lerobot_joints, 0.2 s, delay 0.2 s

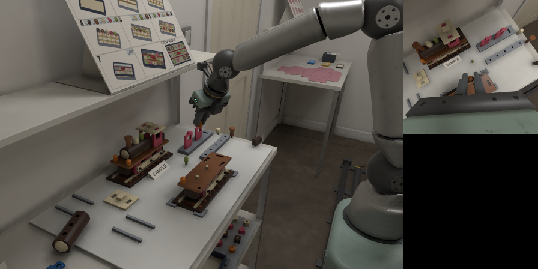R joints -20 12 -13 108 -20 38 46, 575 22 207, 43 -20 -88, -42 -91 0, 13. Torso joints 454. Base. Camera 165 837 591, 40 -81 -43, -89 -46 4
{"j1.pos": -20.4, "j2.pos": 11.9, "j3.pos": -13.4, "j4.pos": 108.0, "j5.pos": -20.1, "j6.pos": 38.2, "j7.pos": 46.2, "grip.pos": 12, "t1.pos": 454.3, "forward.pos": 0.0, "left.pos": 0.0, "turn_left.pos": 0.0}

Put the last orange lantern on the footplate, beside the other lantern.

{"j1.pos": -34.0, "j2.pos": 13.0, "j3.pos": -13.5, "j4.pos": 112.3, "j5.pos": -30.0, "j6.pos": 43.1, "j7.pos": 76.4, "grip.pos": 8, "t1.pos": 454.3, "forward.pos": 0.0, "left.pos": 0.0, "turn_left.pos": 0.0}
